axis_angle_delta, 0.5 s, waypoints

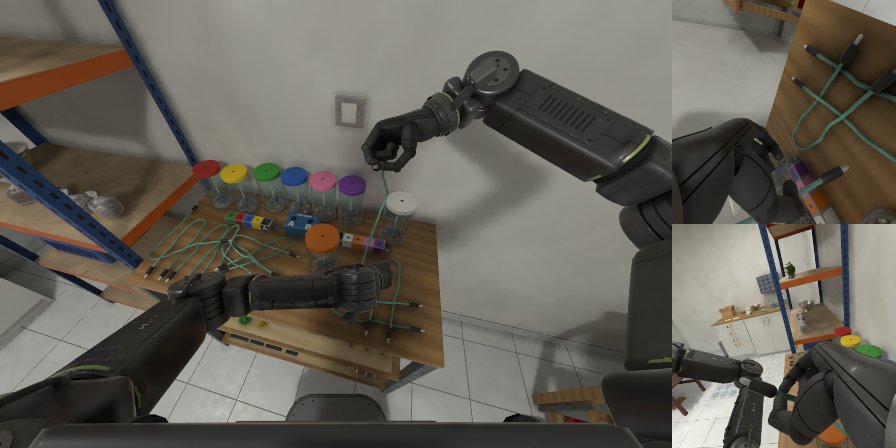R 432 -68 459, -70 41 -58, 50 86 0, 0, tips 15 30 91, 16 44 92, 5 38 52, -9 36 47, -19 35 42. L 426 -90 133, 67 24 -71, -7 96 25, 15, tips 14 -20 90, 14 -59 91, 6 -36 62, -8 -34 55, -18 -33 50. Base. Head 0 49. Camera 133 -2 672, 66 0 -75, 0 -100 0

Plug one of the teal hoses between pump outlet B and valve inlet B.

right position: 0.0 -0.1 0.1; gripper: 0.0; thumb: 0.2 1.6 -0.9; index: 0.4 -1.5 -1.1; middle: 0.0 -0.1 0.0; ring: 0.0 0.0 0.0; little: 0.0 0.0 0.0
left position: 2.0 0.5 -2.1; rotation: 0.53 0.34 0.78 4.5; gripper: 1.5; thumb: 0.0 0.0 -0.1; index: 0.0 0.0 0.0; middle: 0.0 0.0 0.0; ring: 0.0 0.0 0.0; little: 0.0 0.0 0.1
base: 0.0 0.0 0.0
head: 0.1 0.0
